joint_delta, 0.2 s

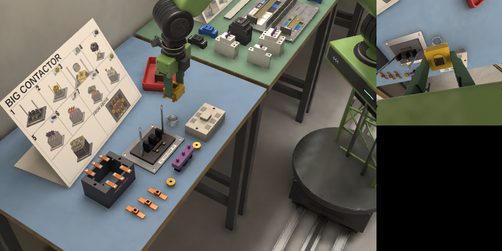R joints -3 35 102 0 43 55, 843 41 136, 0 0 -100, -79 -62 0, 47. Torso joints 629. Base. Camera 1154 1017 1024, -24 -66 -71, -94 34 1

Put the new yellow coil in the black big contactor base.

R485501448499550322489 B500500500
